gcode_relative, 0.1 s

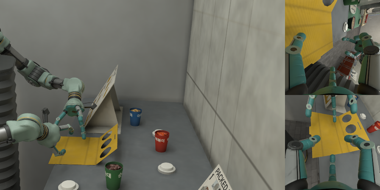R 376 -223 104, 52 67 -53, 75 -66 -10, 72, tips 0 -44 146, 38 22 147, -38 22 147. L 430 -103 99, -13 -81 -57, 33 -58 75, 142, tips 0 82 147, 71 -41 147, -71 -41 147. Base. Camera 288 -1488 683, 30 91 -29, 96 -29 6

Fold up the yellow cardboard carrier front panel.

T1 G91 G1 X-19.0 Y9.7 Z-12.0 A-0.3 B-1.8 C2.2 S72.6
T2 G91 G1 X-1.4 Y1.2 Z-6.2 A0.0 B0.3 C0.0 S142.1
